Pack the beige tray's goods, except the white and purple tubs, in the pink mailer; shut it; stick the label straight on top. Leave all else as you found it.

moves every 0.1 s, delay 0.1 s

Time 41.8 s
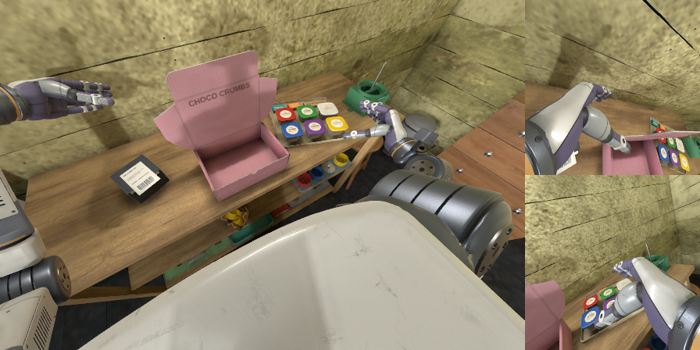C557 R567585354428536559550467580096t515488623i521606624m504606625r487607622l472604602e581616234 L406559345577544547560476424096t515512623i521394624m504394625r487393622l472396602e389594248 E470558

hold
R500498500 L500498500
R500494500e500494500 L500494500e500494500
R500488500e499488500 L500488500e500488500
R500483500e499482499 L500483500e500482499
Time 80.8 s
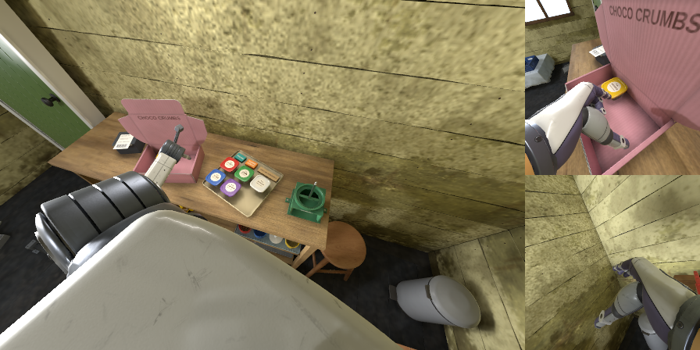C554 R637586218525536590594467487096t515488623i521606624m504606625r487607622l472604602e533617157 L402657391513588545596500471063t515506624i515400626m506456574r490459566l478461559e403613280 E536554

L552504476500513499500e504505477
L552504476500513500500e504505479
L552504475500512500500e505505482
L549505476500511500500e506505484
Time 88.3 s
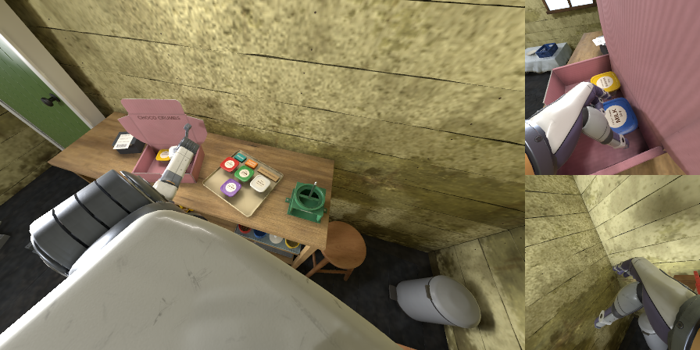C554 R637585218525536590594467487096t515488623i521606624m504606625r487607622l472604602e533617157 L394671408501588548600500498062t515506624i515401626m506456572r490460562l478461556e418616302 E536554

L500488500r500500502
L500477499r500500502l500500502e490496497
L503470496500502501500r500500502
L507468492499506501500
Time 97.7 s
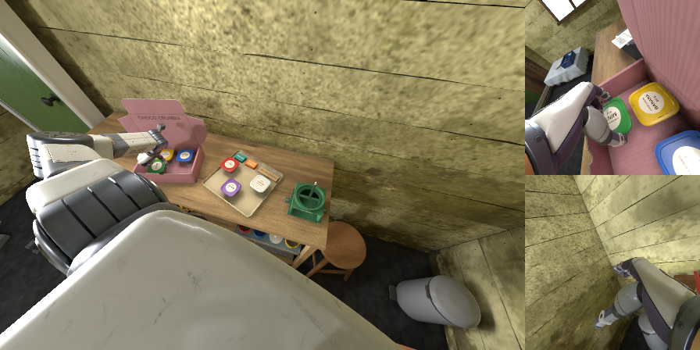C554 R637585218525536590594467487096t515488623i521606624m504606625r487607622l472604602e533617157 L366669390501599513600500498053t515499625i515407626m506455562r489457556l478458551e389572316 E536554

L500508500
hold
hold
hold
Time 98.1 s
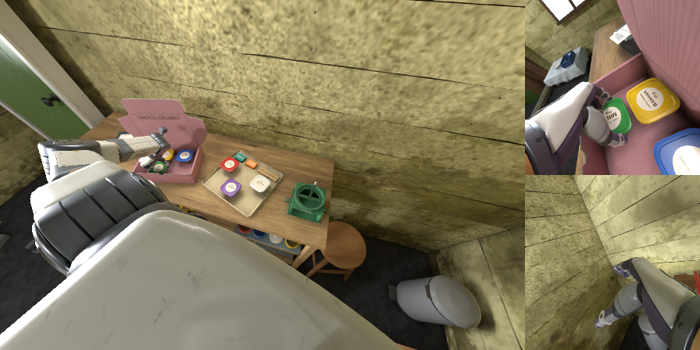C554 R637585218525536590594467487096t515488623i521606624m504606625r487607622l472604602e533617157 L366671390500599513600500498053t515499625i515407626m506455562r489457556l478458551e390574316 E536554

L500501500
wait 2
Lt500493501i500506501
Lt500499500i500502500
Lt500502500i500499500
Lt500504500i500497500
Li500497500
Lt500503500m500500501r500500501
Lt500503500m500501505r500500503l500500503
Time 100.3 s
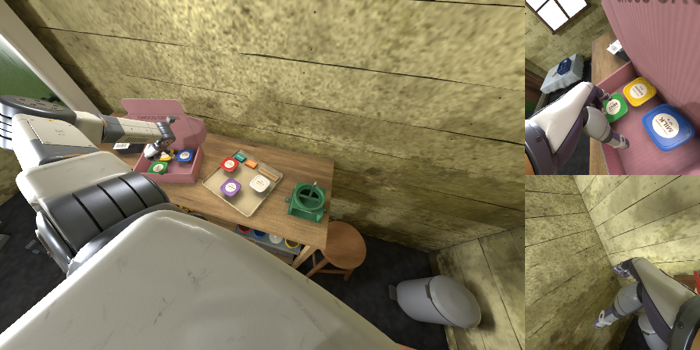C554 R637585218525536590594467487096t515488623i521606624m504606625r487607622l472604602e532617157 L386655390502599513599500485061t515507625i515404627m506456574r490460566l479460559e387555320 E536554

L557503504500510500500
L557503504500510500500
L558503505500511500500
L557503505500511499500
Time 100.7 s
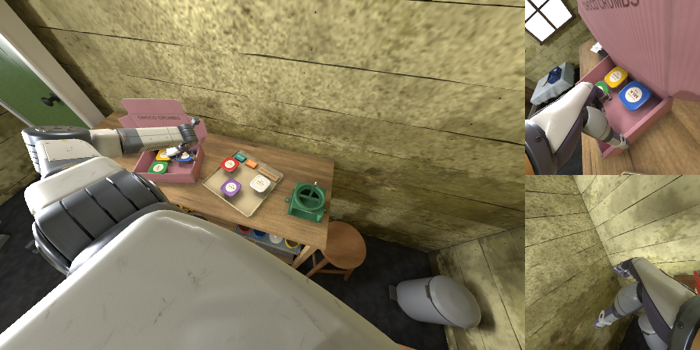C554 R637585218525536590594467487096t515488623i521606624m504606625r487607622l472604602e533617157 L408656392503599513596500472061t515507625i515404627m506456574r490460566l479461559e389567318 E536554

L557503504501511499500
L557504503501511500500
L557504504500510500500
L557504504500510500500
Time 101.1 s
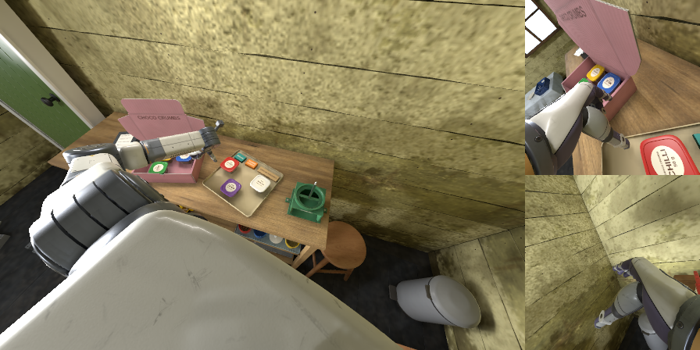C554 R637585218525536590594467487096t515488623i521606624m504606625r487607622l472604602e533617157 L432658393506599513590500457061t515507625i515404627m506456574r490460566l479461559e396582319 E536554

L554505504500510500500e528523510
L547507503500509500500
L534511503500506499500
L522515501500504499500
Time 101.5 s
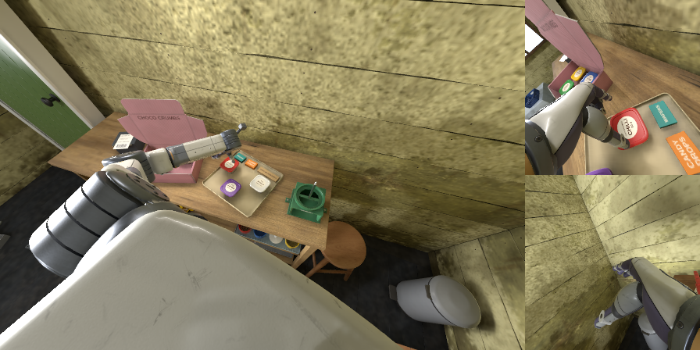C554 R637586218525536590594467487096t515488623i521606624m504606625r487607622l472604602e532617157 L455661395508599511583500445061t515507625i515404627m506456574r490460566l479461559e410594323 E536554

L510514500
L502510500
hold
hold
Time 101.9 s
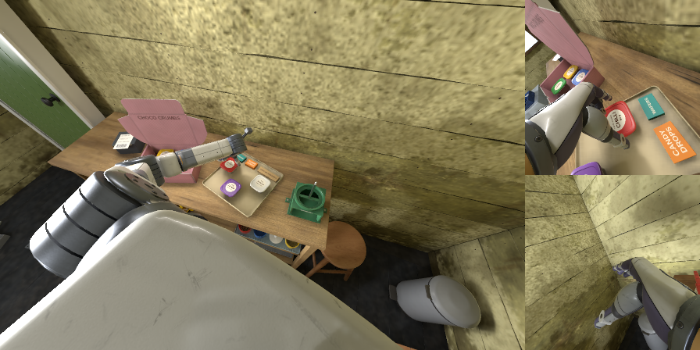C554 R637585218525536590594467487096t515488623i521606624m504606625r487607622l472604602e533617157 L458665395508599511582500443061t515507625i515404627m506456574r490460566l479461559e413597323 E536554

L500500500
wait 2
L499502501
L499505502500501501500
L499510502
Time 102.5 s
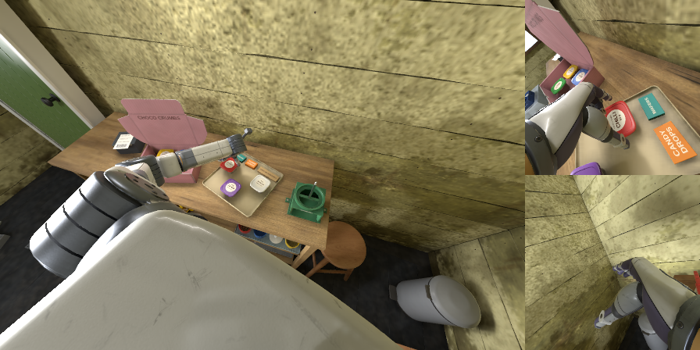C554 R637586218525536590594467487096t515488623i521606624m504606625r487607622l472604602e533617157 L457665395508599511582500443061t515507625i515404627m506456574r490460566l479461559e413597323 E536554

L500512501
L500511500
L499507500
L499504500
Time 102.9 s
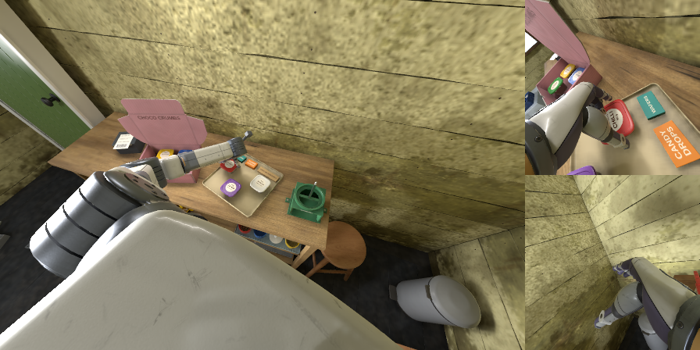C554 R637585218525536590594467487096t515488623i521606624m504606625r487607622l472604602e533617157 L457670396507599511582500443061t515507625i515404627m506456574r490460566l479461559e415599322 E536554

hold
hold
Lt500499500
Lt500489500i500505499
hold
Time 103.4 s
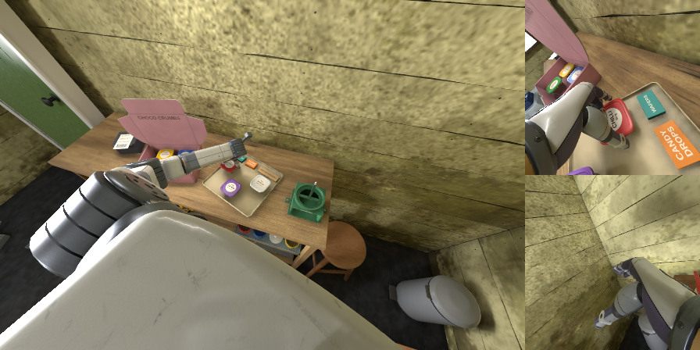C554 R637585218525536590594467487096t515488623i521606624m504606625r487607622l472604602e533617157 L457671396507599511582500443058t515504625i515405627m506456574r490460566l479461559e415599322 E536554

Lt500490500i500505499
Lt500501500i500498500
Lt500498501i500503502m500500498r500500499l500500499
Lt500493501i501509502m500500497r500500497l501500497
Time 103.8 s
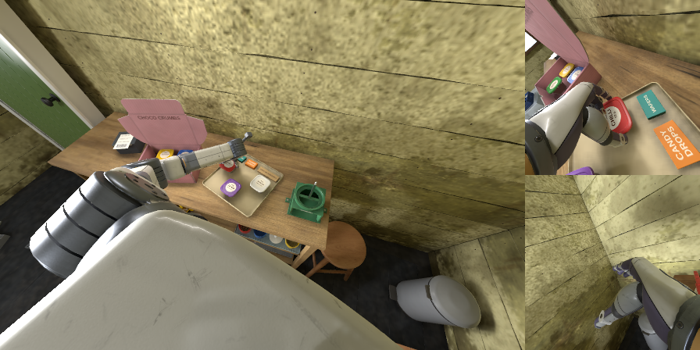C554 R637585218525536590594467487096t515488623i521606624m504606625r487607622l472604602e533617157 L457671396507599511582500443055t516500625i515405626m506456574r490460566l478461559e415599322 E536554

Lt500491501m500500497
Lt500490501i500508501m500500497r500500497l501499497
Lm500500497r500500497l501499497
Lm500500497
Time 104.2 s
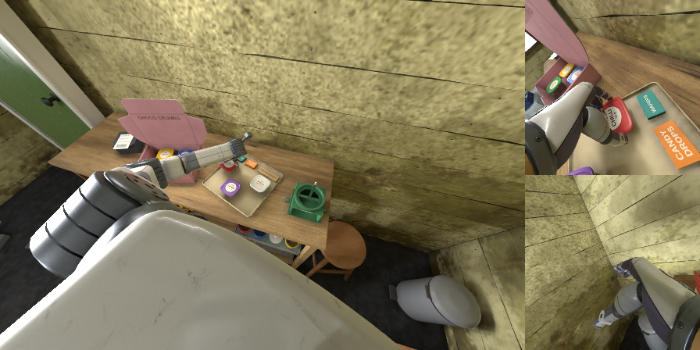C554 R637585218525536590594467487096t515488623i521606624m504606625r487607622l472604602e533617157 L457671396507599511582500443053t515499625i515407627m506456570r490460562l479460556e415599322 E536554

Li500509501m500500497r500500497l500500498
L500497500m500500497r500499497l500500498
L500494500
L500485500m500500497r500499498l500499498
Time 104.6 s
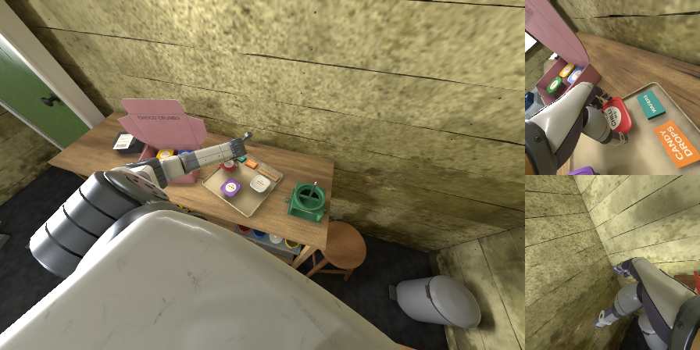C554 R637585218525536590594467487096t515488623i521606624m504606625r487607622l472604602e533617157 L457669396507599511582500443052t515498625i515406627m506456566r490460558l479460553e414599322 E536554

L500474500
L497464500
L494459499500498500500m500499498r499499499l500499499e485480505
L484465498500495500500e482478503
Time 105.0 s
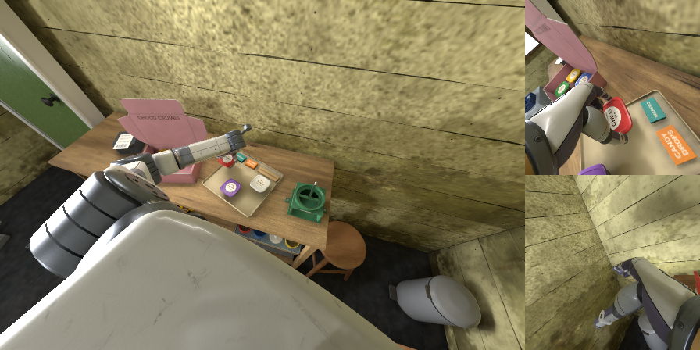C554 R637585218525536590594467487096t515488623i521606624m504606625r487607622l472604602e533617157 L456656396507599512582501443053t515498625i515406627m506456563r490459557l478459551e409593324 E536554

L472474497500492500500
L459486496500489500500r500498499
L450494495500487500500
L446499495500486500500
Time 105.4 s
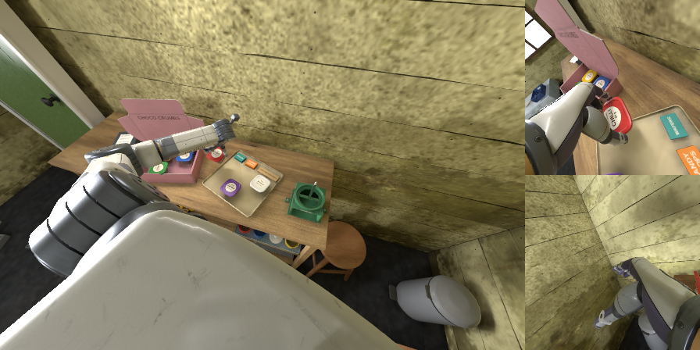C554 R637586218525536590594467487096t515488623i521606624m504606625r487607622l472604602e532617157 L443649394506599513589501454053t515498625i515406627m506455562r490457556l478458551e402586323 E536554

L444500495500485500500
L445500495500485500500
L445499494500485500500e482466496
L446500494500486500500
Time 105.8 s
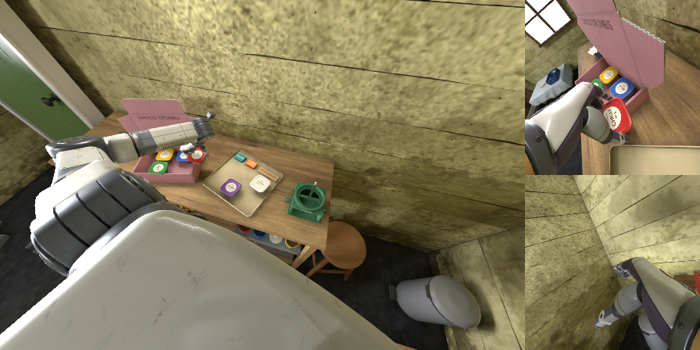C554 R637585218525536590594467487096t515488623i521606624m504606625r487607622l472604602e533617157 L417649392503599514597500477053t515498625i515406627m506455562r490457556l478458551e391572319 E536554

L446500495500486500500
L454505495499488500500
L463510496499490500500
L476519497500493501500
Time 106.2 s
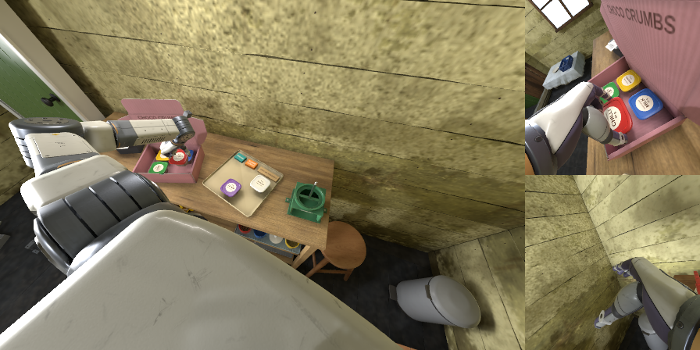C554 R637586218525536590594467487096t515488623i521606624m504606625r487607622l472604602e533617157 L397651390501599514600500495053t515498625i515406627m506455562r490457556l478458551e388562318 E536554

L489527499
L497532499500499500500
L499533500
L500529500
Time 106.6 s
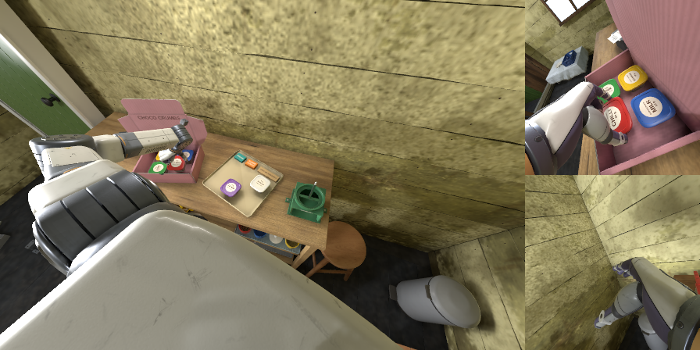C554 R637586218525536590594467487096t515488623i521606624m504606625r487607622l472604602e533617157 L393664390501599514600500498053t515498625i515406627m506455562r490457556l478458551e390575316 E536554

L501523500
L501515500
L500509500
hold
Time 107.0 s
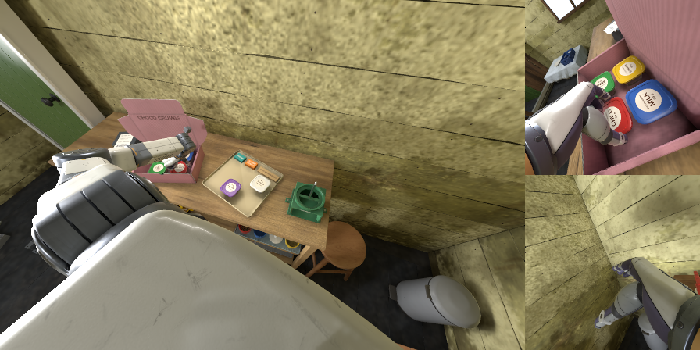C554 R637586218525536590594467487096t515488623i521606624m504606625r487607622l472604602e533617157 L394671390500599514600500498053t515498625i515406627m506455562r490457556l478458551e393582315 E536554

hold
hold
Lt500494500i500506500
Lt500499500i500501500
Lt500501500i500498500
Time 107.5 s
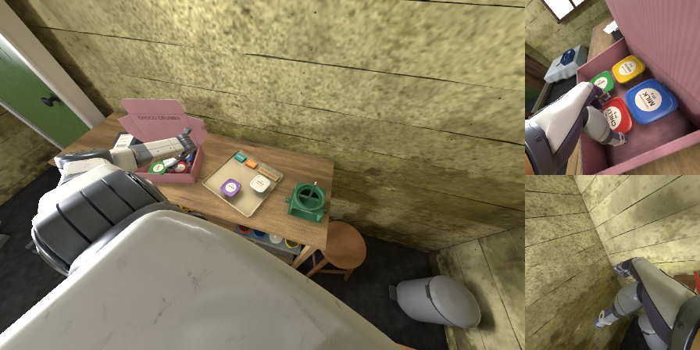C554 R637586218525536590594467487096t515488623i521606624m504606625r487607622l472604602e533617157 L394671390500599514600500498053t515499625i515406626m506455562r490457556l478458551e393582315 E536554

Lt500503500i500496500
Lt500504501i500497500
Lt500504500m500500501
Lt500505499i500498499m500501505r500501502l500501501
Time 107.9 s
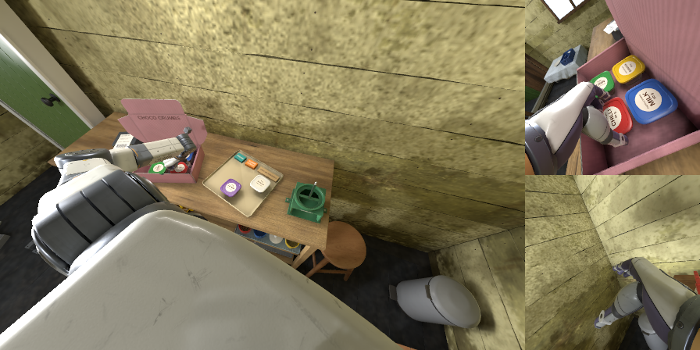C554 R637586218525536590594467487096t515488623i521606624m504606625r487607622l472604602e533617157 L394671390500599514600500498060t515503625i515402626m506455562r490457556l478458551e393582315 E536554

Lt500504499i500497499m500502507r500502506l501502505
L500499500t500504499m500502508r500502504l500502504
L500494500i500495499m500500506r500502506l501502504
L500485499m500499504r500501505l501502503
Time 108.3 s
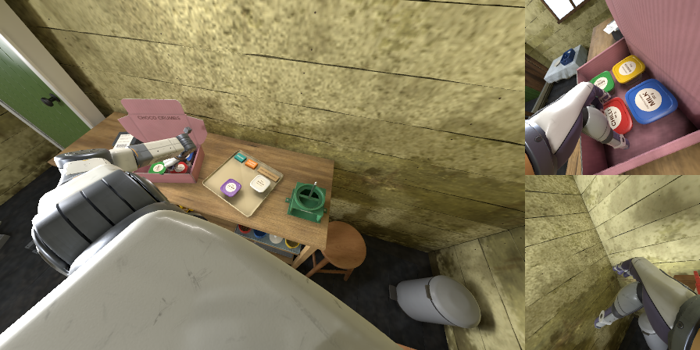C554 R637586218525536590594467487096t515488623i521606624m504606625r487607622l472604602e533617157 L394671390500599514600500498063t515508624i515402626m506457570r490459561l478460555e393581315 E536554

L499473498t500501500m500499503
L500466497l500500502e488463506
L500468497r500500501
L501476498r500500501
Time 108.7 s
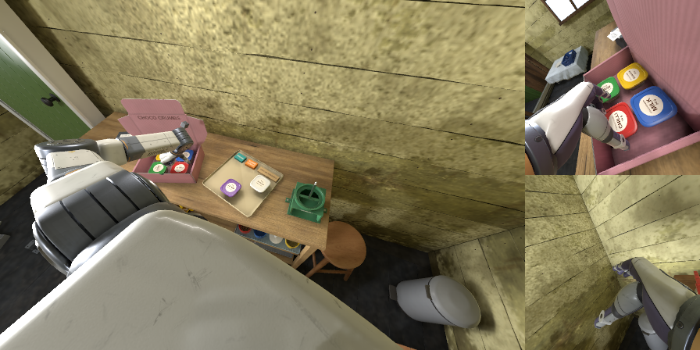C554 R637585218525536590594467487096t515488623i521606624m504606625r487607622l472604602e533617157 L394659389500599515600500498067t515509624i515398625m506456574r490460565l479462558e388568317 E536554

L501488499l500499501
hold
hold
L499500501
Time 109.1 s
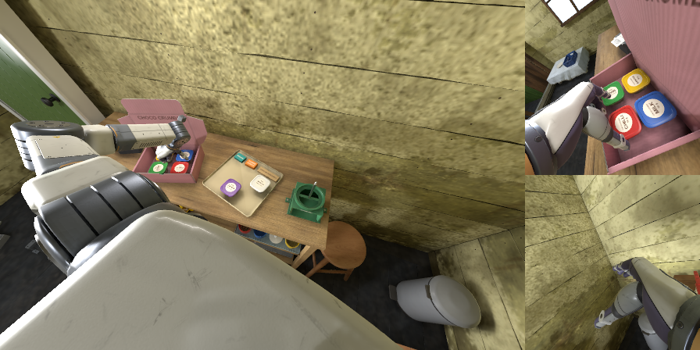C554 R637585218525536590594467487096t515488623i521606624m504606625r487607622l472604602e532617157 L394655388500599514600500498067t515509624i515398625m506456574r490460566l478461559e387564318 E536554

L500500500500501500500t500491500i500510500
L504500500500503500500t500488500i500513500
L509500500500507500500t500489500i500512500
L516500501500513499500t500489500i500512500
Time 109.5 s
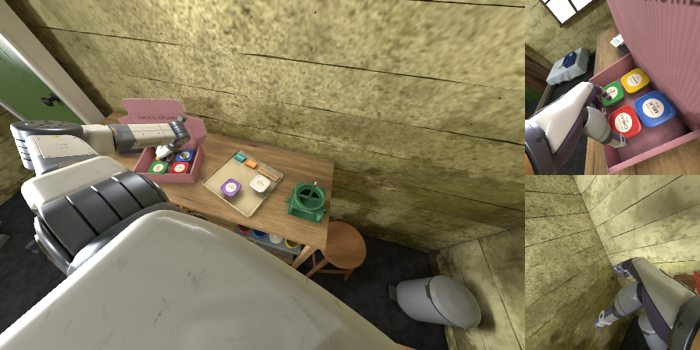C554 R637585218525536590594467487096t515488623i521606624m504606625r487607622l472604602e533617157 L395655388501599514600500495051t515499625i515409625m506456574r490460566l478461559e387563318 E536554

L522500501500519499500t500487500i500511500
L528500500500523499500t500496500i500503500
L532500500501525498500i500501500
L533500500501526498500t500497500i500502500
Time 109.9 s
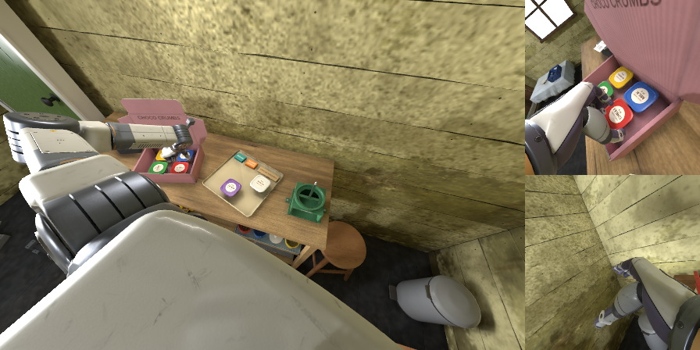C554 R637585218525536590594467487096t515488623i521606624m504606625r487607622l472604602e533617157 L405655389506599513594499466037t515489625i515419625m506456574r490460566l478461559e387557319 E536554

L533500500500526498500t500497500
L533500500500526498500t500496500i500503500
L532500501501526498500t500499500i500502500
L532500501501526498500t500494499i501507499m500500499r500500499l501500499
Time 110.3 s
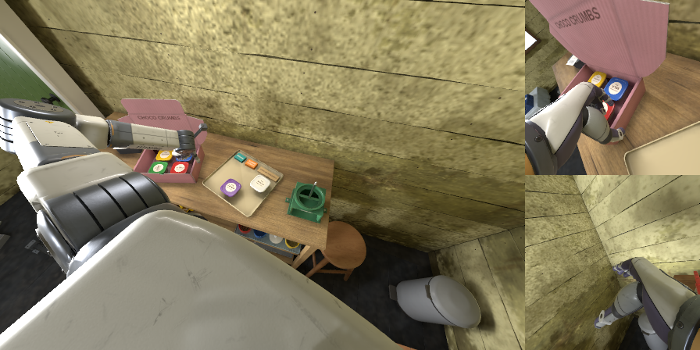C554 R637585218525536590594467487096t515488623i521606624m504606625r487607622l472604602e533617157 L418655388512599511578497437033t515487625i515421625m506456574r490460566l478461559e388554320 E536554

L532501502501526499500t500500499i500501500m500501500r499500500l501500500
L532501505501526499500t500499500i500498500m500500501r500500501
L530502509501526498500m500500501r500500501l500500501
L528504514500526498500
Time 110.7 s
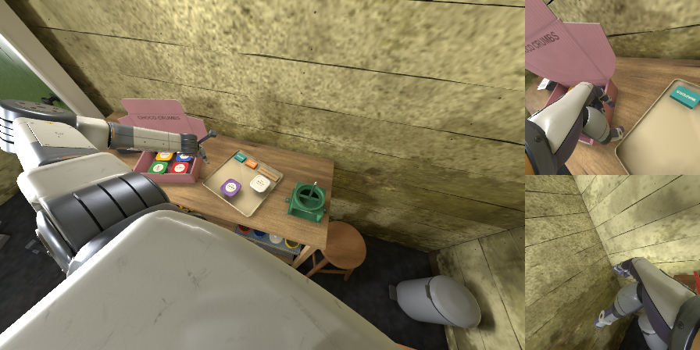C554 R637585218525536590594467487096t515488623i521606624m504606625r487607622l472604602e533617157 L433655390518598505544497410030t515485624i515423625m506457575r490460566l479461559e387557319 E536554

L527505517500526498500
L528505519501526498500
L527506520501526498500
L527506520501527498500
